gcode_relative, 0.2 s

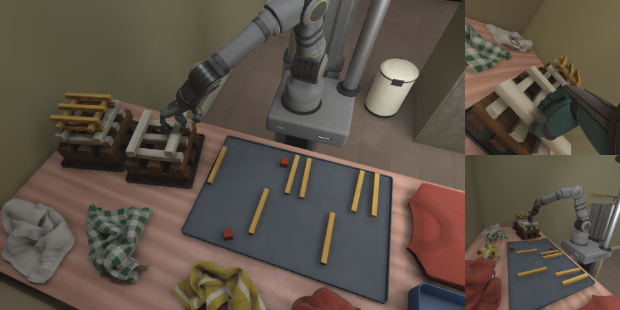R 423 -315 153, 0 0 -100, 20 -98 0, 21, tips 13 21 104, 18 55 105, 4 55 105. Base. Camera 904 56 790, -56 -23 -80, -34 94 -3

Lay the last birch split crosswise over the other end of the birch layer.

G91 G1 X-0.5 Y-2.0 Z-8.3 A0.0 B0.0 C1.5 S5.9
